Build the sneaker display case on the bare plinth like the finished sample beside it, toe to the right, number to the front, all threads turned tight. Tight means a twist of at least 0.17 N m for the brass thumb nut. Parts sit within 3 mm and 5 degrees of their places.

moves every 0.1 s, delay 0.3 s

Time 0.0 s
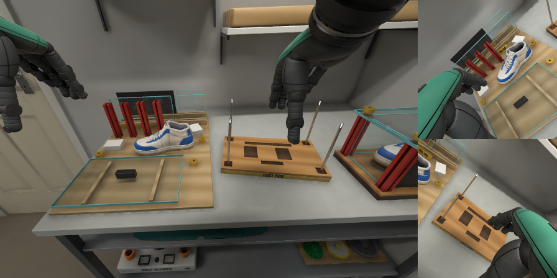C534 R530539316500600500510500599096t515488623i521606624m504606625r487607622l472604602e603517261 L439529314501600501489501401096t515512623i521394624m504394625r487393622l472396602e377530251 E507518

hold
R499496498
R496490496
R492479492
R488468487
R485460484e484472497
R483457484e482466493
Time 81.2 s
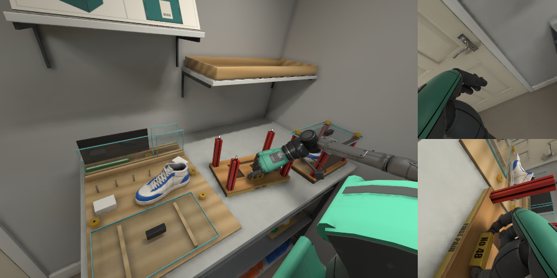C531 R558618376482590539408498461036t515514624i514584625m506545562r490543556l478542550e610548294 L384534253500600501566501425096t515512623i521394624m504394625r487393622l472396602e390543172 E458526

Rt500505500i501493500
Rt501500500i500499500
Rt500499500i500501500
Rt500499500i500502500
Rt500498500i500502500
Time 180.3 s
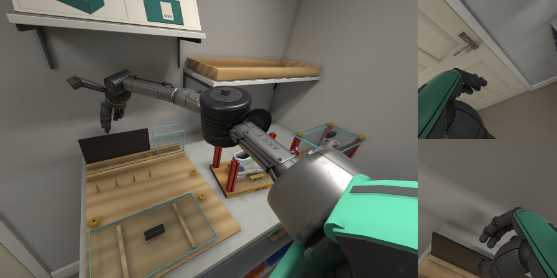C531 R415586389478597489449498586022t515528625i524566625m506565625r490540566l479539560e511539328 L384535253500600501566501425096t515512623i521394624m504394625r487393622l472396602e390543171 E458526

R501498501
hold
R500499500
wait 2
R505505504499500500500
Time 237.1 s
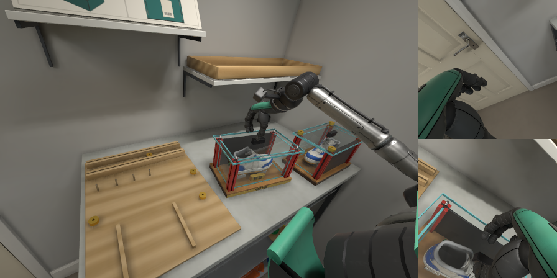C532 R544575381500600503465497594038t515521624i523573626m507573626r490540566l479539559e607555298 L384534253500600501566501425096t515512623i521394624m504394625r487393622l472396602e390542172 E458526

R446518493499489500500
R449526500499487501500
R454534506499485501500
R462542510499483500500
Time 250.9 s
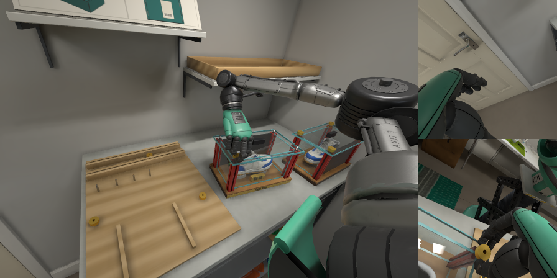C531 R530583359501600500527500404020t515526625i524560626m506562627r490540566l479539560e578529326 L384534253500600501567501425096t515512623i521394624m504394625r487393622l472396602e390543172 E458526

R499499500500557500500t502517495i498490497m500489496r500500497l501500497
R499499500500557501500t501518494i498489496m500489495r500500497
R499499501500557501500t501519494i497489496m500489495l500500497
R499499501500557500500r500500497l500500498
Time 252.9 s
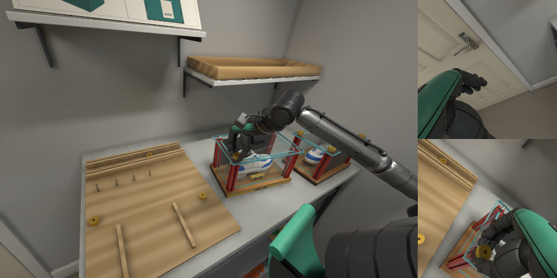C531 R529584359500600500462500593016t515529624i524558625m506560625r490542556l478542551e609560294 L384534253500600501566501425096t515512623i521394624m504394625r487393622l472396602e390543172 E458526

R500499501500536499500
Rt505521494i498492497r499501499
hold
hold
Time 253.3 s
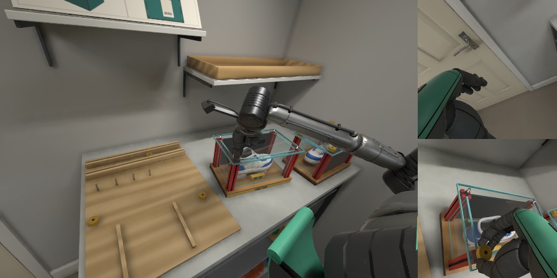C532 R529583360499600501537500593016t513529624i523558625m506560625r490542556l478542551e601549308 L384534253500600501566501425096t515512623i521394624m504394625r487393622l472396602e390542172 E458526

R500499500499498499500t503511498i499496499m500495498
R500499500499496499500t499500500i500499500m500500501r501500500
R500498500499489499500t499499500i500501500m500501500
R500498500499481499500t499499499i500501499m500502499
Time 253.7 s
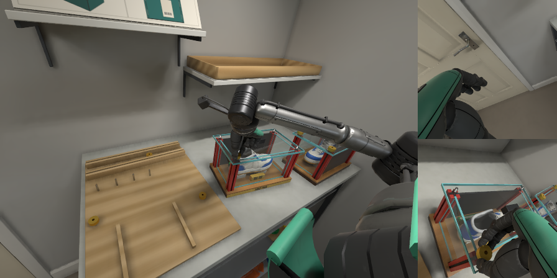C532 R529583360499600501549499587016t513529624i523558625m506560625r489543556l478542551e599547312 L384534253500600501566501425096t515512623i521394624m504394625r487393622l472396602e390542172 E458526

R500499499499466499500t500499499i500502499m500502499e518521474
R500500499499453499500t500498500i500503500m500503500
R501500499500445499500t501496500i500508501m500506500r500498503l500499503e518531462
R501500499500443500500t502497500r500498506
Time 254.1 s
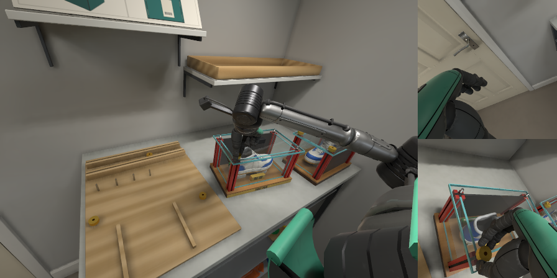C532 R529583360500600501536500593020t512526625i523559625m506562626r490543556l478542551e601549309 L384534253500600501566501425096t515512623i521394624m504394625r487393622l472396602e390542172 E458526

R500500499500442500500t503499500i500506501r499499505l501498506e508520476
R500501499500442500500t502502500r499499503l500499503
R500501499500443501500t501503500r500500502l500500503e498504501
R501500499499443501500r500500502l500500502
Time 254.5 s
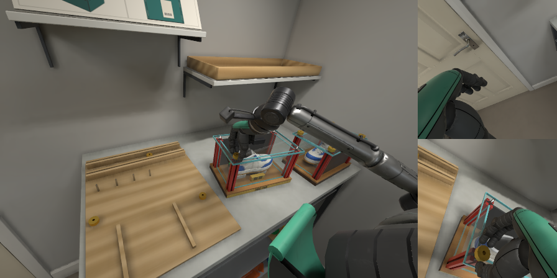C531 R529583360501600500468501595029t513523624i523565625m506568625r491541558l478541553e608559296 L384534253500600501566501425096t515512623i521394624m504394625r487393622l472396602e390543172 E458526

R500500500499443500500r500500502e490490524
R500500500500442500500r500500502
R500500500500442500500r500500502l500500501
R501499499500443500500r500500502
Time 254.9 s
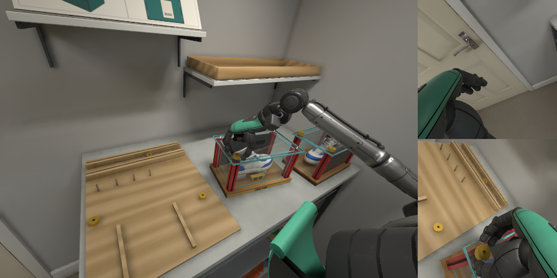C532 R529583359501600500410501544029t515525624i523568626m506569625r490541562l478540557e608561295 L384534253500600501566501425096t515512623i521394624m504394625r487393622l472396602e390543172 E458526

R501500499500443500500r500500502
R500500499500443500500
R500500500500443499500l501499501
R500500500500443499500e464470529
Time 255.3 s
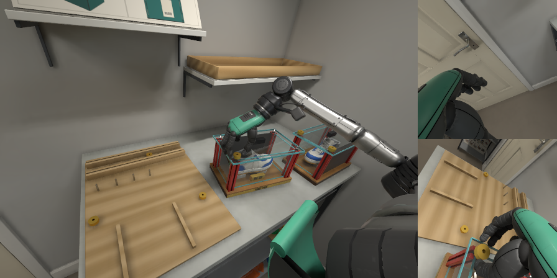C532 R530583359501600500405501467028t515525624i523568626m506569625r490540565l478540558e602552307 L384534253500600501566501425096t515512623i521394624m504394625r487393622l472396602e390542172 E458526

R500500500500443499500
R501500500500444500500e468476519 Le501497498
R500502499500447499500e471473513
R500501501500451499500e475466507
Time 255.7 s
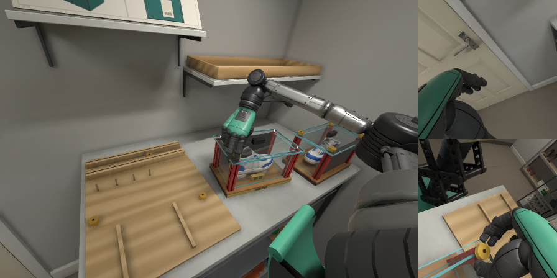C532 R530583359501600500456501410028t515525624i523568626m506569625r490540566l479539559e590540320 L384534253500600501566501425096t515512623i521394624m504394625r487393622l472396602e390543172 E458526

R501500501500463499500e482473503
R501499500500481500500
hold
hold
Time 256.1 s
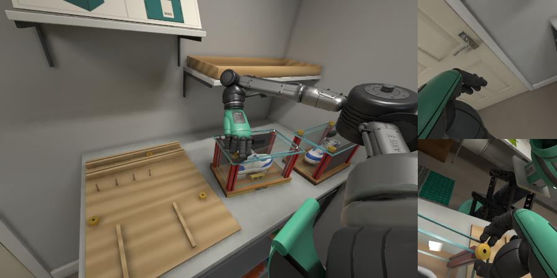C532 R530583359501600500528500404028t515525624i523568626m506569625r490540566l479539560e578529326 L384534253500600501567500425096t515512623i521394624m504394625r487393622l472396602e390542171 E458526

R500500500500500500500
Rt500502500i500496499m500497500
R500499500t500504500i500494499m500495500
R500499501500501500500t500504500
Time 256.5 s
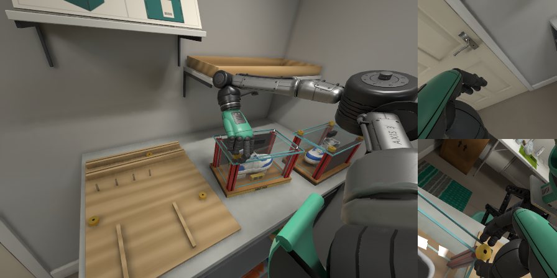C532 R530583359501600500543500410028t515525624i523568626m506569625r490540566l479539560e576526326 L384534253500600501566501425096t515512623i521394624m504394625r487393622l472396602e390542172 E458526

R501499501500502500500t500504500i500496500m500495500
R500500501500502500500t500504500i500496500m500495500
R500500500500506500500t500502500i500499500m500499500
R500500500500512500500t501510497i500497498m500495497r500500498l500500498e505506499
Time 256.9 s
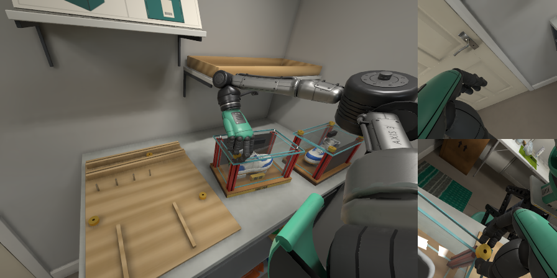C532 R530583359501600500543500410021t515528624i523563625m506565625r490540566l479539560e576526326 L384534253500600501566501425096t515512623i521394624m504394625r487393622l472396602e390542172 E458526

R499501500500529500500t502518494i499493497m500492495r500500497e513519498
R500501500500545500500t503520493i499491497m500490495l501500497e522528494
R501500499500554500500i498490497r500500497l501501497
R500500499501556500500r500500497
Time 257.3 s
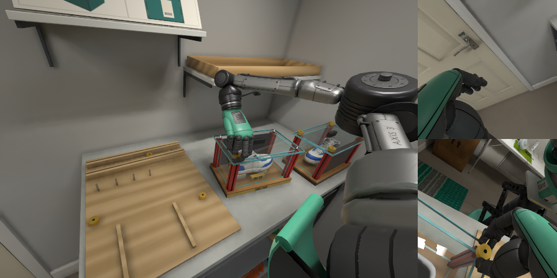C532 R530583359501600500535500406019t514529624i524562625m506564626r490540566l479539559e577527326 L384534253500600501566501425096t515512623i521394624m504394625r487393622l472396602e390542172 E458526

R499499499501556500500l500500498
R499499500500557501500m500491497r500500497l500500498
R499500500500556501500
R499500500500556501500t502519494r500501497l500501498
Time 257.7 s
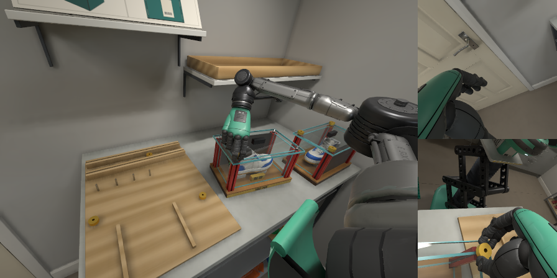C532 R530583359502600500470501405016t515531624i524561625m506562624r490540562l479540556e587537322 L384534253500600501566501425096t515512623i521394624m504394625r487393622l472396602e390542171 E458526

R499500500501556500500
R499500501500556500500
R499500501500556500500r500501498l500501498
R499500501500556501500
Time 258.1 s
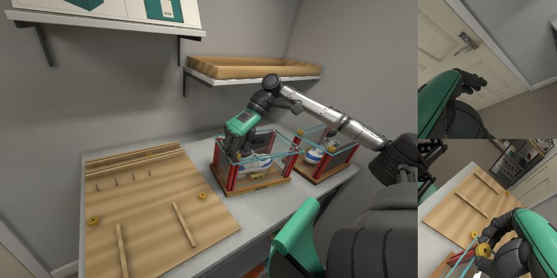C532 R530583359501600500412501453016t515531624i524561625m506562625r490540559l479540553e599550310 L384534253500600501566501425096t515512623i521394624m504394625r487393622l472396602e390542172 E458526

R499500501501556501500e511513473
R499500502500556500500t502520493r499501499
R499500502500556500500e503499494
R499500502500557500500
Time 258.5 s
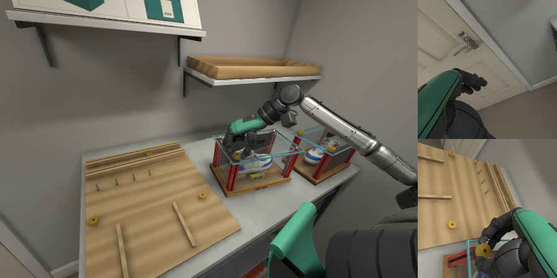C532 R530583359501600499404501528016t516531624i524561625m506562625r490542557l478541551e607559297 L384534253500600501566501425096t515512623i521394624m504394625r487393622l472396602e390542172 E458526

R499500502500557500500e493489519
R499500503500557500500
R500500503500556499500
R500500502500557499500
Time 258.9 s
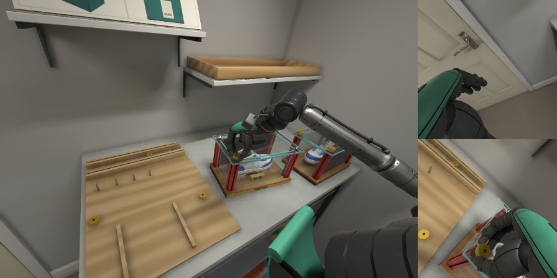C531 R530584359500600499451501587016t515530624i524561625m506561625r490542556l478541551e609559293 L384534253500600501567501425096t515512623i521394624m504394625r487393622l472396602e390542172 E458526

R500500502500557499500
R500500502500553499500
R500499502500535498500
R500499502499516498500
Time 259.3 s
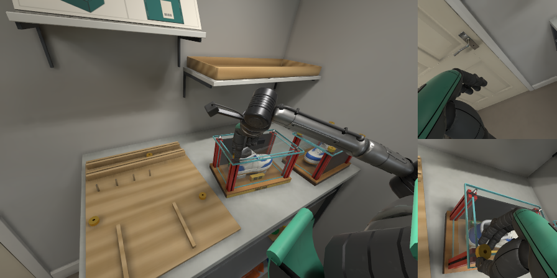C531 R529584360499600500526500597016t514530624i524560624m506561625r490542556l478541551e603551306 L384534253500600501566501425096t515512623i521394624m504394625r487393622l472396602e390542172 E458526

Rt506521493r500501500
hold
hold
R501499501500498499500t503511497i499496499m500496499
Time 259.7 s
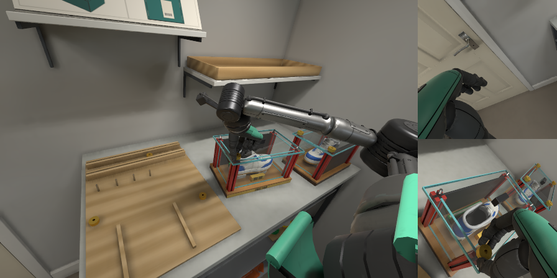C531 R530584360500600501569499572016t512530624i524559624m506562625r490542556l478541551e594543317 L384534253500600501566501425096t515512623i521394624m504394625r487393622l472396602e390542172 E458526

R500499500500495499500t499500500i500499500m500499500r500499500
R500498500499489499500t499499500i500501500m500501500
R500498501499481499500t499498500i500501500m500502500
R500498500499467499500t500498500i500502500m500502500e521519476
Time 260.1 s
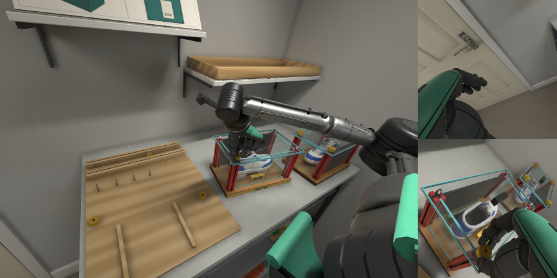C531 R530584360500600501569499572016t513530624i524560624m506562625r490543556l478541551e594543317 L384534253500600501566501425096t515512623i521394624m504394625r487393622l472396602e390542172 E458526

R500499499499453499500t500498500i500503500m500503500
R500500499499445500500t500498500i500504500m500503500
R501500499500443500500
R501500499500443500500e518525462
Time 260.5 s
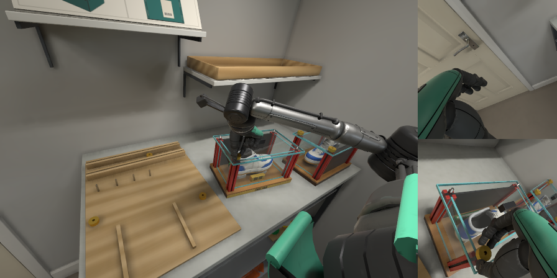C532 R530583360500600500548500587021t512526624i524561625m506564625r490542556l478541551e599547312 L384534253500600501566501425096t515512623i521394624m504394625r487393622l472396602e390542171 E458526

R501501499500443500500t501500500i500502500m500501500r500499504l501498502
R500501500500443500500t502500500i500502500m500501500l500498505e504514485
R500501500500443500500i500502501m500501500r500497505l500499504
R500500500499443500500i500502501r500499505l500499503e495501510
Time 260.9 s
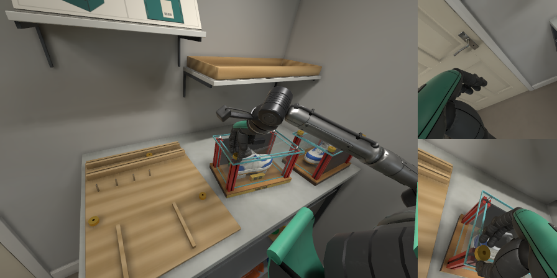C532 R529583359501600500475501597026t512525624i524565625m506567625r490542556l478541551e608557296 L384534253500600501566501425096t515512623i521394624m504394625r487393622l472396602e390542172 E458526

R500500500499443501500t501500500r500500504l500501503
R500500499499443501500r500501504
R500501499499444500500r500500502l500500503e485483531
R500500499500444500500r500500502
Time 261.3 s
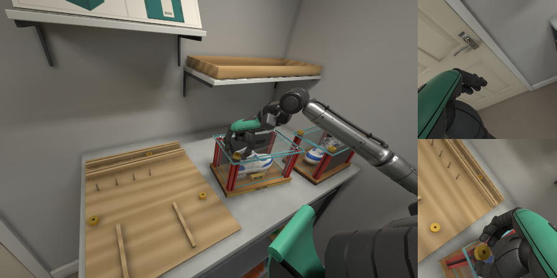C532 R529583359502600500414502551028t514525624i524567626m506568625r490539562l478539555e609560294 L385534253500600501566501425096t515512623i521394624m504394625r487393622l472396602e390542172 E458526

R500499500500443500500
R501499500500443500500l501500501
R501500500500443500500
R501500500500444500500
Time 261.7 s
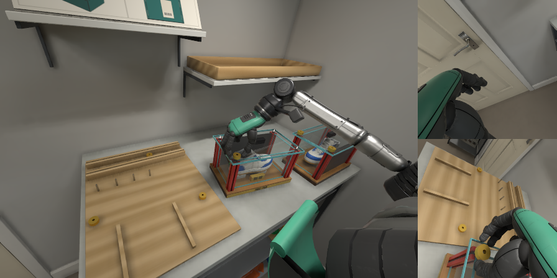C532 R529583359501600500403501476028t515525624i524568626m506568625r490540565l478539559e603554306 L384534253500600501567501425096t515512623i521394624m504394625r487393622l472396602e390542171 E458526

R500500500500445499500
R500500500500450499500e469479519
R500500500500456499500
R500500500500459500500e478477509
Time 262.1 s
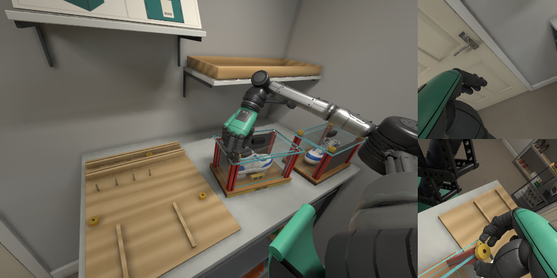C532 R530583359501600500448500415028t515525624i524568626m506568625r490540566l479539559e591541319 L384534253500600501566501425096t515512623i521394624m504394625r487393622l472396602e390542171 E458526

R500502500500455500500e476466507
R501501501500454500500e478463503
R501500500500468499500
R501500499500486499500
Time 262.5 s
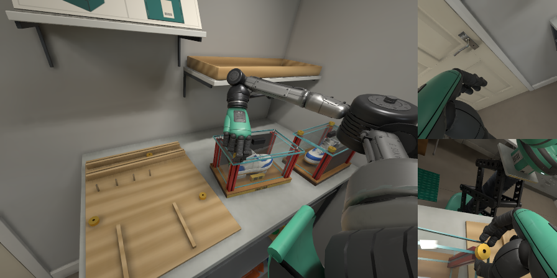C532 R530583359501600500509500400028t515525624i524568626m506568625r490540566l479539559e581534325 L384534253500600501566501425096t515512623i521394624m504394625r487393622l472396602e390542171 E458526

hold
hold
hold
R499500500t500505500i500494500m500495500
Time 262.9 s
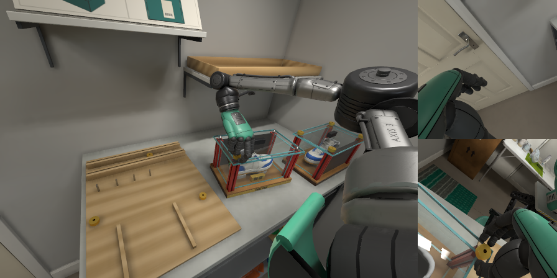C531 R530583359502600500551499414028t515525624i524568626m506568625r490540566l479539560e575524326 L384534253500600501566501425096t515512623i521394624m504394625r487393622l472396602e390542172 E458526

R499500501500501501500
Rt500505500i500494500m500495500
R501500500500502500500t500505500i500493500m500495500
R500500500500506500500t501503499i499497499m500498499
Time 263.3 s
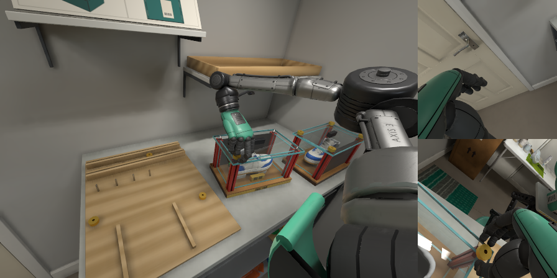C532 R530584359501600500551499414027t515526624i524567626m506567625r490540566l479539560e575524326 L384534253500600501566501425096t515512623i521394624m504394625r487393622l472396602e390542171 E458526

R500501500500513500500t502511497i499494498m500495498r500500498l500500498e505509500
R499501500500530500500t502520493i498491496m500491495r500500497e512520499
R500501500500546500500t502514496i499492497m500493497l501500497e522529495
R500500499500556501500t502515495i498492497m499492497r500500497
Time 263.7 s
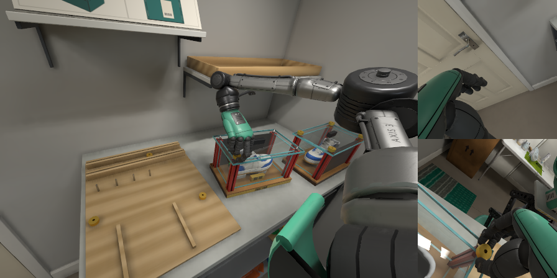C531 R530583359501600500548500412019t514529625i524561626m506563626r490540566l479539560e575525326 L384534253500600501566501425096t515512623i521394624m504394625r487393622l472396602e390542172 E458526

R500499499500559501500t502517495i498491497m499491497r500500497l501501498
R499500500500559500500t502519494i498490497m499490496l500500498
R498500500500559500500t501513496i499493498m500493497r500500497l500500498
R498500500500558500500l500500498
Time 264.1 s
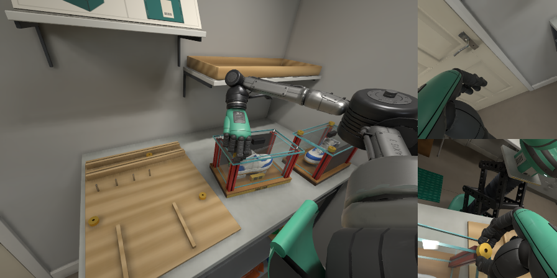C532 R530584359501600500495500400016t515531624i524561625m507563625r490540563l479539557e582534324 L384534253500600501566501425096t515512623i521394624m504394625r487393622l472396602e390542171 E458526

R498500500500558501500t501515495i498492497r500500497l500501498
R499500501500558501500t501514496i498494498m500494498r500501497l500501498
R499500501501559500500t501516495i498493497m499493497l500501498e523534462
R498500502501559500500t501518494i498492497m499492497l500501498
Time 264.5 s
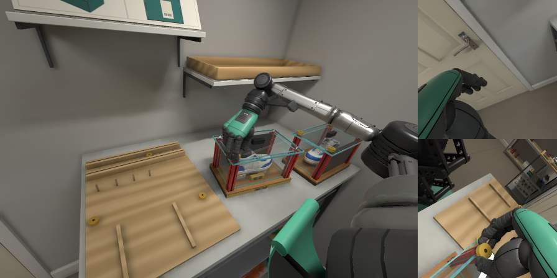C531 R530584359501600500424501434017t515530624i524561625m506563625r490540560l479540554e596546315 L384534253500600501566501425096t515512623i521394624m504394625r487393622l472396602e390542172 E458526

R498500502500559500500t501520493i498490497m499491496r500501499e514523468
R499500502500558501500
R499500502501558500500m500492497r499501499e507505483
R499500502501558499500i499491497r499501499
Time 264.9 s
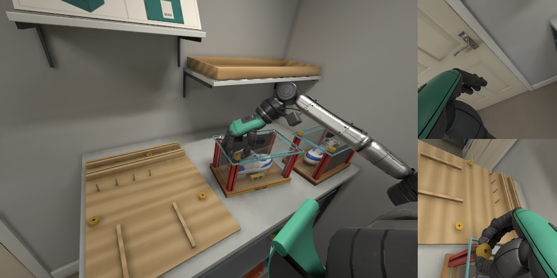C531 R529584359501600500400501509017t516530624i524560625m506562625r490541557l478541552e606559300 L384534253500600501566501425096t515512623i521394624m504394625r487393622l472396602e390542172 E458526

R499500503500559499500e499491509
R500500503500559500500
R500500503500559500500
R500500502500559499500
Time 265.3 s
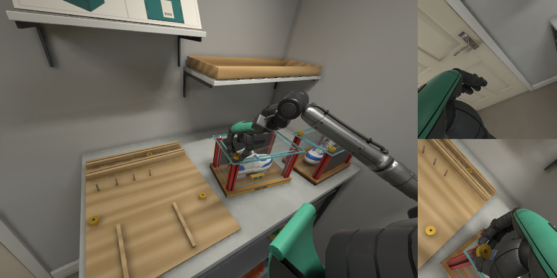C532 R529584359500600499437501578016t515530624i524560625m506562625r490542556l478542551e609561292 L384534253500600501566501425096t515512623i521394624m504394625r487393622l472396602e390542172 E458526

R501500502500556498500
R501500502500540498500
R501499501500523498500
R501499501500513499500t504521493i498494498r500501500
